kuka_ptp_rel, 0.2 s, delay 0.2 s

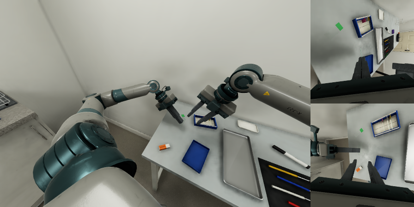R joints 91 4 -78 99 -87 79 -94, 494 192 187, -5 38 -92, 15 -91 -38, 44. L joints 27 66 -25 118 104 -66 50, 514 273 85, 18 -72 -67, 22 -64 74, 0. Torso joints 683. Base. Camera 114 66 568, 53 56 -63, 73 -68 0

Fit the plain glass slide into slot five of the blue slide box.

R: PTP_REL {A1 0.71, A2 3.00, A3 1.37, A4 1.72, A5 1.85, A6 1.28, A7 -0.85}
L: PTP_REL {A1 7.24, A2 -5.13, A3 -4.97, A4 -1.87, A5 -6.53, A6 -7.56, A7 7.02}
